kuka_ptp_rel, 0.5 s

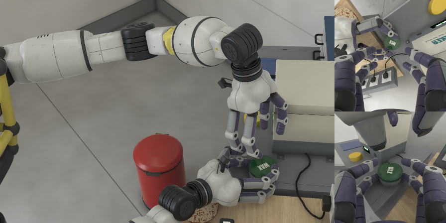R joints 58 5 -59 79 -146 33 -73, 942 245 49, 64 72 -27, 75 -66 0, 71, tips 29 -48 235, 29 48 235, -29 53 235, -29 -53 235. L joints 92 21 -63 59 -105 102 98, 940 248 182, 19 -10 -98, 47 88 0, 94, tips 29 60 234, 29 -59 234, -29 -59 234, -29 59 234. Torso joints 571. Camera 1012 -825 1353, -23 68 -69, 97 22 -10

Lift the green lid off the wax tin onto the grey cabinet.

R: PTP_REL {A1 -0.29, A2 0.59, A3 0.11, A4 0.95, A5 -0.10, A6 0.28, A7 0.17}
R: GRIP(71.6)
R: SET_middle({middle_x 0.0, middle_y -3.4, middle_z -0.8})
R: SET_ring({ring_x 0.0, ring_y 4.1, ring_z -1.6})
L: PTP_REL {A1 -5.67, A2 2.08, A3 -1.22, A4 3.94, A5 -1.60, A6 -5.00, A7 1.62}
L: GRIP(94.3)
